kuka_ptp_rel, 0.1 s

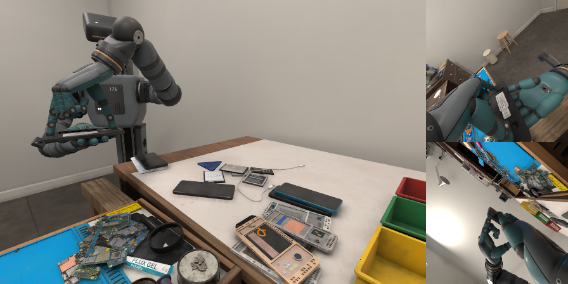R joints 39 1 -53 87 -73 -20 -80, 545 128 234, 42 28 86, 67 54 -51, 30, tips 54 103 75, 27 143 97, 5 154 102, -17 145 98, -40 122 85. L joints 86 25 -42 52 79 -93 -33, 576 151 190, -2 -2 -100, -56 83 -1, 70, tips 15 13 122, 16 -101 125, 6 -44 74, -10 -40 66, -21 -39 60. Torso joints 591. Camera 1017 419 269, -97 2 -24, 2 100 1

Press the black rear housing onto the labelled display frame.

R: PTP_REL {A1 -0.17, A2 -0.02, A3 0.01, A4 -0.18, A5 -0.89, A6 0.06, A7 0.78}
R: GRIP(31.4)
L: PTP_REL {A1 0.43, A2 -0.16, A3 0.02, A4 -0.38, A5 -0.02, A6 -0.25, A7 -0.03}
L: GRIP(52.7)
L: SET_thumb({thumb_x 0.4, thumb_y 0.9, thumb_z -0.9})
